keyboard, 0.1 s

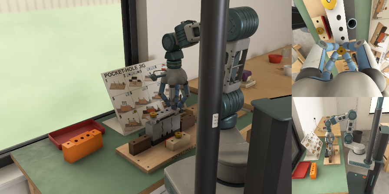R 102 466 1070, 1 100 -1, 28 0 96, 24, tips 0 -18 156, 22 0 157, 0 25 157, -20 0 157. Base. Camera 609, -1 37 93, 100 4 0

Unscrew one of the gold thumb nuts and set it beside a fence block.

> q13 x14
